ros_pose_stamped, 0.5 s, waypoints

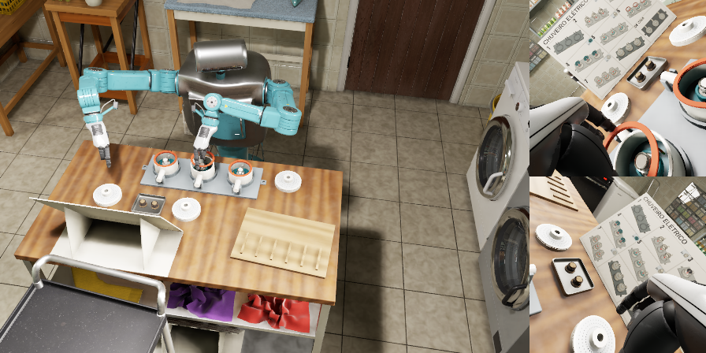R 637 -332 151, 0 0 -100, 90 44 0, 47, tips 15 4 125, 15 89 125, 6 43 75. L 530 -2 97, 0 0 -100, -99 16 0, 60, tips 15 3 125, 15 -98 126, 6 -45 63. Base. Camera 1863 406 1418, -69 -9 -72, -15 99 2
right_pose: {position: {x: 0.6370, y: -0.3317, z: 0.1511}, orientation: {x: -0.531, y: -0.847, z: -0.001, w: 0.001}}
right_gripper: {position: 0.0467}
right_thumb: {thumb_x: 0.0153, thumb_y: 0.0045, thumb_z: 0.1247}
right_index: {index_x: 0.0154, index_y: 0.0891, index_z: 0.1254}
right_middle: {middle_x: 0.0063, middle_y: 0.0433, middle_z: 0.0745}
left_pose: {position: {x: 0.5301, y: -0.0022, z: 0.0969}, orientation: {x: -0.649, y: 0.761, z: 0.000, w: 0.001}}
left_gripper: {position: 0.0598}
left_thumb: {thumb_x: 0.0154, thumb_y: 0.0033, thumb_z: 0.1246}
left_index: {index_x: 0.0153, index_y: -0.0981, index_z: 0.1259}
left_middle: {middle_x: 0.0060, middle_y: -0.0448, middle_z: 0.0625}
base: {forward: 0.0000, left: 0.0000, turn_left: 0.000}

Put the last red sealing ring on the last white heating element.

right_pose: {position: {x: 0.6377, y: -0.3302, z: 0.1511}, orientation: {x: -0.531, y: -0.847, z: 0.000, w: 0.001}}
right_gripper: {position: 0.0468}
right_thumb: {thumb_x: 0.0152, thumb_y: 0.0045, thumb_z: 0.1247}
right_index: {index_x: 0.0154, index_y: 0.0897, index_z: 0.1249}
right_middle: {middle_x: 0.0063, middle_y: 0.0433, middle_z: 0.0738}
left_pose: {position: {x: 0.5308, y: -0.0009, z: 0.0964}, orientation: {x: -0.649, y: 0.761, z: 0.000, w: 0.000}}
left_gripper: {position: 0.0447}
left_thumb: {thumb_x: 0.0150, thumb_y: -0.0094, thumb_z: 0.1262}
left_index: {index_x: 0.0149, index_y: -0.0868, index_z: 0.1279}
left_middle: {middle_x: 0.0061, middle_y: -0.0449, middle_z: 0.0626}
base: {forward: 0.0006, left: 0.0010, turn_left: 0.000}
